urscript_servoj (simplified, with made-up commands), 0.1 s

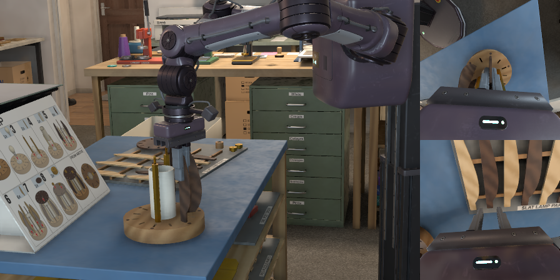R joints 97 34 -111 98 -72 3 7, 484 -151 66, 0 0 -100, -56 -83 0, 31. L joints 112 41 -119 92 -75 15 86, 527 244 143, 0 0 -100, 79 61 0, 4. Torso joints 773. Base. Camera 668 1697 574, -14 -96 -24, -99 15 -4
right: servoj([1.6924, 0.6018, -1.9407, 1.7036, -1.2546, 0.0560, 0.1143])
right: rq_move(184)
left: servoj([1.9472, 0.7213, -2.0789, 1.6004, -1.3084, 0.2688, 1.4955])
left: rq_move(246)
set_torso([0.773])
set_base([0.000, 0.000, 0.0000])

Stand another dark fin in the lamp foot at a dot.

left: servoj([1.9353, 0.7201, -2.0805, 1.5978, -1.2988, 0.2603, 1.4965])
left: rq_move(255)
